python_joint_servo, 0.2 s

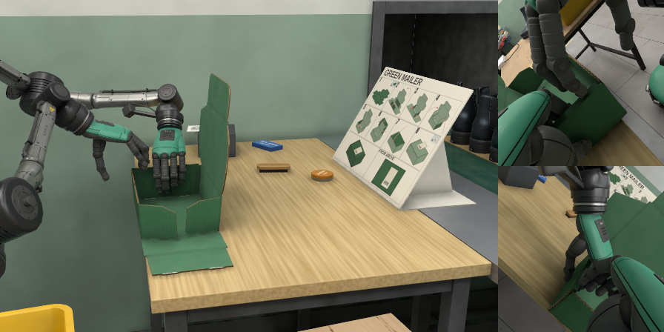R joints 30 12 -63 120 -17 -93 58, 408 60 833, 20 3 -98, 98 6 20, 68, tips 15 6 125, 20 90 125, 4 88 125, -12 89 122, -27 89 109. L joints 54 26 -48 73 88 -84 -79, 499 71 778, -3 -8 -100, 32 94 -8, 3, tips 16 -43 122, 19 -62 125, 4 -60 124, -12 -57 120, -27 -59 109. Torso joints 227. Base. Camera 231 -1189 1211, 34 89 -29, 93 -36 0
right.servo_j([0.518, 0.206, -1.093, 2.090, -0.296, -1.629, 1.007])
right.gripper.move(0.068)
right.move_thumb(0.015, 0.006, 0.125)
right.move_index(0.020, 0.090, 0.125)
right.move_middle(0.004, 0.088, 0.125)
right.move_ring(-0.012, 0.089, 0.122)
right.move_little(-0.027, 0.089, 0.109)
left.servo_j([0.935, 0.451, -0.835, 1.270, 1.538, -1.472, -1.381])
left.gripper.move(0.003)
left.move_thumb(0.016, -0.043, 0.122)
left.move_index(0.019, -0.062, 0.125)
left.move_middle(0.004, -0.060, 0.124)
left.move_ring(-0.012, -0.057, 0.120)
left.move_little(-0.027, -0.059, 0.109)
torso.move(0.227)
base.move(0.000, 0.000, 0.000)

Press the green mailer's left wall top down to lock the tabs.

right.servo_j([0.517, 0.203, -1.086, 2.069, -0.274, -1.630, 1.001])
right.gripper.move(0.067)
right.move_thumb(0.015, 0.006, 0.124)
right.move_index(0.021, 0.087, 0.126)
right.move_ring(-0.012, 0.088, 0.122)
right.move_little(-0.027, 0.090, 0.109)
left.servo_j([0.937, 0.451, -0.834, 1.273, 1.540, -1.475, -1.379])
left.gripper.move(0.000)
left.move_thumb(0.016, -0.067, 0.109)
left.move_index(0.020, -0.045, 0.118)
left.move_middle(0.005, -0.055, 0.123)
left.move_ring(-0.012, -0.053, 0.118)
